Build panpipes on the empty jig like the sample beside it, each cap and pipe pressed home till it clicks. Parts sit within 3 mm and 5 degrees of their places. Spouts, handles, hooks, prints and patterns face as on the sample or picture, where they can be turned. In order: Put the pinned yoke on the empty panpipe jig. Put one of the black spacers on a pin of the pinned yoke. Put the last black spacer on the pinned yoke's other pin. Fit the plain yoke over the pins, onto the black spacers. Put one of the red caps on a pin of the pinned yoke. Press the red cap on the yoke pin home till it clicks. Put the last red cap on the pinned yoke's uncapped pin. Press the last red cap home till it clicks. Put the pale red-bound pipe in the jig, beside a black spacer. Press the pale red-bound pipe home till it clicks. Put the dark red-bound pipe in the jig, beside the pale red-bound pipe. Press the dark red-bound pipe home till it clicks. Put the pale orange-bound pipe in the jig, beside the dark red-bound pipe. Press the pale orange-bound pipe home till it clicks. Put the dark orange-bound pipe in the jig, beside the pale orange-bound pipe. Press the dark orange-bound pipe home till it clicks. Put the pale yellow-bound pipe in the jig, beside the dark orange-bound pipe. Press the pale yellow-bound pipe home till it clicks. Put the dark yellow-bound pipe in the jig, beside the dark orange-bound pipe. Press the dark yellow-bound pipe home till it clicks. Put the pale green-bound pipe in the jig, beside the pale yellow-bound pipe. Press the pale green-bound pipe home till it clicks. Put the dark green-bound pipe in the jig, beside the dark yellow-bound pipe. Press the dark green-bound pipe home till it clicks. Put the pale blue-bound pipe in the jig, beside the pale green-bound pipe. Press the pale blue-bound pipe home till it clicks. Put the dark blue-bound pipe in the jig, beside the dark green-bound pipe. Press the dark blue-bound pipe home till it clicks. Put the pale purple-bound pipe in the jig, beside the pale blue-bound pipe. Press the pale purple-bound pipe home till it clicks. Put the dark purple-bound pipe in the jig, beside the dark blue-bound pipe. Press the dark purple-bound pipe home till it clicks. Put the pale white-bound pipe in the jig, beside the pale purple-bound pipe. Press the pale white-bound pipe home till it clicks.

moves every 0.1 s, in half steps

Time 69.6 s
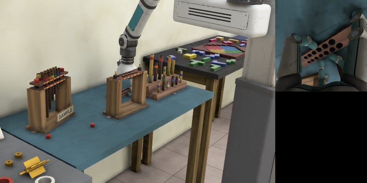C520 R495657658500600500587500450045t500469632i605466636m518525632r482525632l394466636e535515606

R502502498
R502504498
hold
hold
R502500498
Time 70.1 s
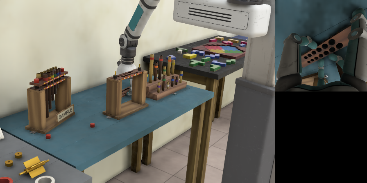C520 R495656658499600500587500450045t500469632i605466636m518525632r482524633l395466636e535516606

R502496498
R502492498m501498500l499499499
R502486498
R502480498
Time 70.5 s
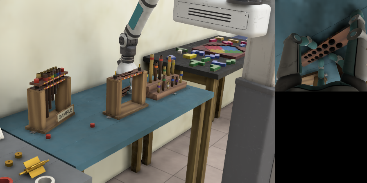C520 R496655658500600500587500450045t500469632i602467638m518524633r482524633l398466638e535514606

R502474500500498500500
R502464498
R501452496500496500500
R501426494500492500500
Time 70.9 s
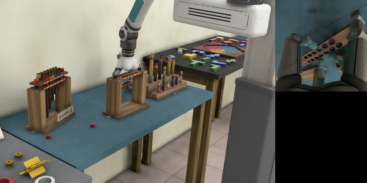C520 R496646658500600500588500452045t500469632i602467638m518524633r482524633l398466638e534505607

R502406492500488500500
R502394492500486500500
R503394488500482500500
R502404482500470500500
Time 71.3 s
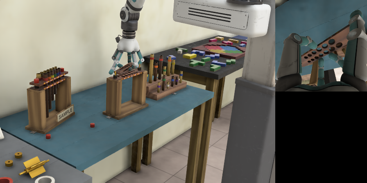C520 R496626656500600501592501462045t500469632i602467638m518524633r482524633l398466638e535483605

R502420474498456500500
R501434467498446498500
R502444466498444498500
R502456466498444500500
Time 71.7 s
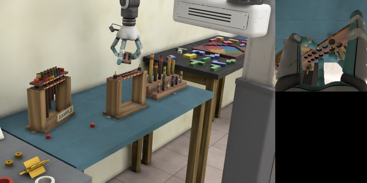C520 R496610649500600500600500504045t500469632i602467638m518524633r482524633l398466638e536468600

R504464466500442500500
R504474466500442500500
R502480464498442500500
R504486466498444500500
